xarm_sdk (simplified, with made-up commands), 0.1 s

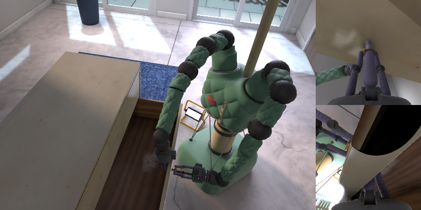R 601 106 544, -11 11 -99, 96 26 -8, 3. L 561 146 538, 71 -70 0, 41 41 -82, 30. Camera 1100 680 1692, -43 -59 -68, -83 56 5
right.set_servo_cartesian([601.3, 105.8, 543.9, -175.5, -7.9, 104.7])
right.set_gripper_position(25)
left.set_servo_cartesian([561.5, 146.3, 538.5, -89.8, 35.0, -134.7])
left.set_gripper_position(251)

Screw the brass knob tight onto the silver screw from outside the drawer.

right.set_servo_cartesian([599.6, 107.2, 543.2, -175.4, -8.0, 104.7])
right.set_gripper_position(0)
left.set_servo_cartesian([561.8, 145.7, 538.6, -89.5, 73.7, -134.5])
left.set_gripper_position(178)
